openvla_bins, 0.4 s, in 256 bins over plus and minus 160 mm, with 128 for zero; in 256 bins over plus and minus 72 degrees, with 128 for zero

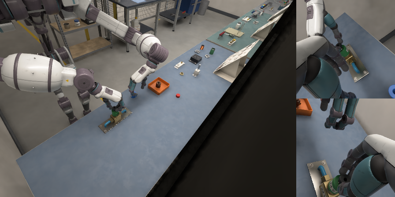R -195 50 831, -10 65 75, 99 7 7, 17, tips 22 39 154, 34 76 154, 9 76 154. L -62 -58 894, -9 66 75, 73 -47 50, 52, tips 21 -22 153, 30 -94 155, 6 -94 155. Camera 804, 9 -65 -75

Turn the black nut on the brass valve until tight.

128 128 128 122 165 171 4 128 128 128 128 128 128 128 128 128 128 128 128 128 128 128 112 128 128 128 128 128 128 128 128 128
